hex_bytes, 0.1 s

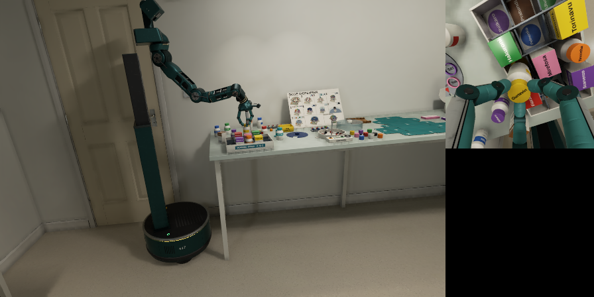R 123 403 1696, 0 100 0, -80 0 -60, 28, tips 0 -23 152, 19 11 152, -19 11 152. Base. Camera 1396, -3 31 95, 100 9 0

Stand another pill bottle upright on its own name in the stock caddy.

8017FD882800800800E9C800800800800800800800800800800800800
